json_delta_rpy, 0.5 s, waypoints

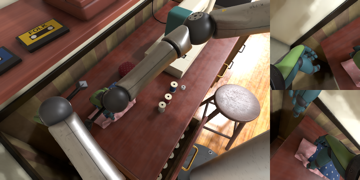R 594 89 55, -3 -7 -100, 97 -24 -1, 77, tips 15 -4 124, 21 87 126, 4 88 126, -13 92 121, -28 107 100. L 688 206 107, 0 0 -100, -100 7 0, 27, tips 15 -26 124, 21 -68 125, 4 -68 126, -12 -67 122, -27 -70 109. Camera 335 288 648, 27 -48 -83, -89 -46 -2

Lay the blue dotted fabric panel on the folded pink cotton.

{"right": {"position": {"x": 4.3, "y": 0.2, "z": -22.3}, "rotation": {"roll": 0.1, "pitch": -0.3, "yaw": 0.2}, "grip": 0.78, "thumb": {"thumb_x": 0.0, "thumb_y": 1.7, "thumb_z": -0.3}, "index": {"index_x": 0.0, "index_y": -0.4, "index_z": 0.0}, "middle": {"middle_x": 0.0, "middle_y": -0.7, "middle_z": 0.0}, "ring": {"ring_x": 0.0, "ring_y": -0.4, "ring_z": 0.1}}, "left": {"thumb": {"thumb_x": -0.1, "thumb_y": 0.2, "thumb_z": 0.2}, "index": {"index_x": 0.1, "index_y": -0.1, "index_z": 0.3}, "middle": {"middle_x": -0.2, "middle_y": -0.2, "middle_z": -0.8}, "ring": {"ring_x": 0.0, "ring_y": -0.1, "ring_z": 0.0}, "little": {"little_x": 0.1, "little_y": -0.1, "little_z": 0.0}}}
